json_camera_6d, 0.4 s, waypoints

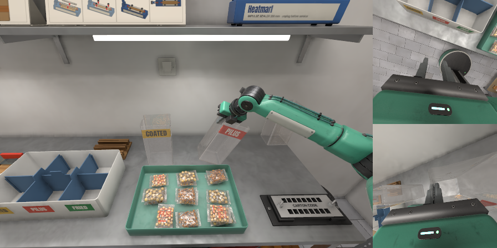R 155 -13 702, -33 35 87, 92 31 22, 1. L -506 191 269, -2 73 68, 99 -10 14, 36. Base. Head -9 34. Camera 1436, 0 -82 -57
{"right": {"position": [0.155, -0.013, 0.702], "rotation": [0.196, -0.881, 0.431, 0.923, 0.314, 0.224], "gripper": 0.001}, "left": {"position": [-0.506, 0.191, 0.269], "rotation": [-0.166, -0.673, 0.721, 0.986, -0.097, 0.137], "gripper": 0.036}, "base": [0.000, 0.000, 0.000], "head": [-0.151, 0.601]}

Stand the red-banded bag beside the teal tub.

{"right": {"position": [0.094, -0.002, 0.709], "rotation": [0.073, -0.910, 0.409, 0.988, 0.123, 0.095], "gripper": 0.000}, "left": {"position": [-0.507, 0.191, 0.269], "rotation": [-0.166, -0.673, 0.721, 0.986, -0.097, 0.136], "gripper": 0.036}, "base": [0.000, 0.000, 0.000], "head": [-0.150, 0.601]}
